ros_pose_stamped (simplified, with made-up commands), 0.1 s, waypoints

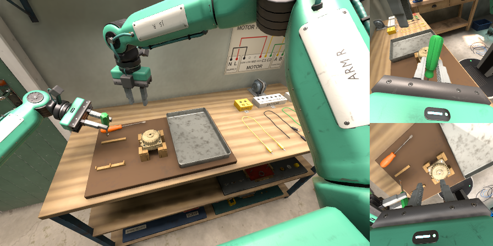R 617 24 268, 1 1 -100, -40 -92 -1, 40. L 599 150 207, -29 -89 -37, -88 40 -27, 24. Base. Camera 136 -20 582, 71 -19 -68, -26 -97 0
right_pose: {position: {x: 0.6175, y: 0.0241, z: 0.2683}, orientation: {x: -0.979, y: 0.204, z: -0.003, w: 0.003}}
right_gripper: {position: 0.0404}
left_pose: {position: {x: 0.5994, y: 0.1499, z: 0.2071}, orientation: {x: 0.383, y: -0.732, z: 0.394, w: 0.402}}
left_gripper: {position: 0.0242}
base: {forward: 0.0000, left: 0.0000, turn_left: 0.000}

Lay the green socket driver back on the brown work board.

right_pose: {position: {x: 0.6187, y: -0.0060, z: 0.2257}, orientation: {x: -0.956, y: 0.295, z: -0.002, w: 0.003}}
right_gripper: {position: 0.0284}
left_pose: {position: {x: 0.5938, y: 0.1490, z: 0.1889}, orientation: {x: 0.333, y: -0.801, z: 0.345, w: 0.358}}
left_gripper: {position: 0.0000}
base: {forward: 0.0000, left: -0.0004, turn_left: 0.000}
